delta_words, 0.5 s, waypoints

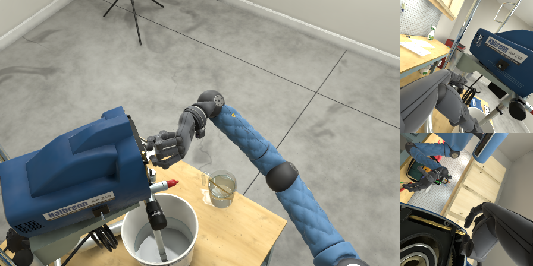R -152 820 577, -96 2 -29, 27 -24 -93, 5, tips 17 31 108, 25 61 109, 6 44 75, -13 40 67. L -208 1071 332, 16 39 91, 99 -5 -15, 96, tips 17 13 122, 29 -106 123, 6 -107 125, -18 -107 121. Camera 1649, -2 79 61, 100 3 0

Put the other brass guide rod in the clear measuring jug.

R left 14 near 6 tipaway 0 close 1t500502500i500499500m500500500r500500499 L right 1 tipaway 0
